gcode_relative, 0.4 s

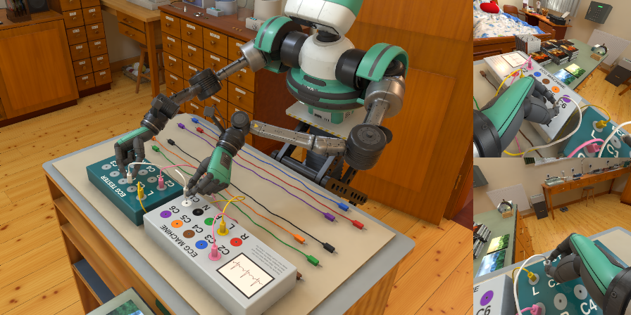R 763 -131 932, 45 55 -70, 78 -63 1, 1, tips 15 34 124, 16 55 125, 6 45 63, -10 42 56, -22 42 51. L 695 47 936, 61 -41 -67, -55 -84 2, 0, tips 15 -36 124, 16 -57 125, 7 -45 63, -10 -43 56, -22 -42 51. Camera 1235 738 1613, -60 -58 -55, -70 71 2

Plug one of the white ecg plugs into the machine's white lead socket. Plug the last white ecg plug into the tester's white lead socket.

T1 G91 G1 X-0.4 Y-0.8 Z-9.1 A0.0 B0.0 C0.0 S0.3
T2 G91 G1 X-0.4 Y0.2 Z-9.4 A-0.4 B-0.2 C0.0 S0.0
T2 M100 (thumb) 2.0 0.4 -0.2
